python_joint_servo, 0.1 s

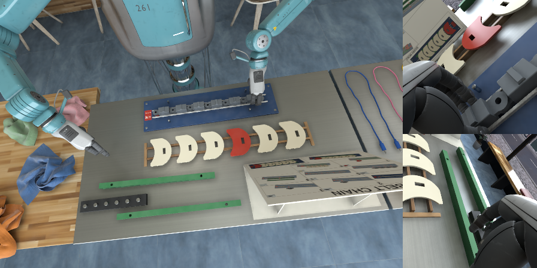R joints 64 61 -72 96 82 -47 -12, 504 -275 135, -1 1 -100, 73 68 0, 50, tips 15 3 124, 15 91 125, 6 44 74. L joints 26 75 -68 129 8 -55 79, 339 308 32, -1 2 -100, -100 0 1, 27, tips 14 -24 124, 21 -66 126, 4 -66 125. Torso joints 399. Base. Camera 755 119 736, -38 -5 -93, 11 99 -10
right.servo_j([1.114, 1.061, -1.262, 1.682, 1.439, -0.812, -0.204])
right.gripper.move(0.050)
right.move_thumb(0.015, 0.003, 0.124)
right.move_index(0.015, 0.091, 0.125)
right.move_middle(0.006, 0.044, 0.074)
left.servo_j([0.447, 1.301, -1.194, 2.245, 0.135, -0.958, 1.379])
left.gripper.move(0.027)
left.move_thumb(0.014, -0.024, 0.124)
left.move_index(0.021, -0.066, 0.126)
left.move_middle(0.004, -0.066, 0.125)
torso.move(0.399)
base.move(0.000, 0.000, 0.000)

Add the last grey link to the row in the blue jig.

right.servo_j([1.129, 0.921, -1.267, 1.492, 1.264, -0.796, 0.024])
right.gripper.move(0.034)
right.move_thumb(0.015, 0.014, 0.124)
right.move_index(0.015, 0.078, 0.125)
left.servo_j([0.449, 1.303, -1.192, 2.247, 0.139, -0.958, 1.376])
left.gripper.move(0.034)
left.move_thumb(0.014, -0.020, 0.124)
left.move_index(0.021, -0.071, 0.126)
left.move_middle(0.004, -0.072, 0.125)
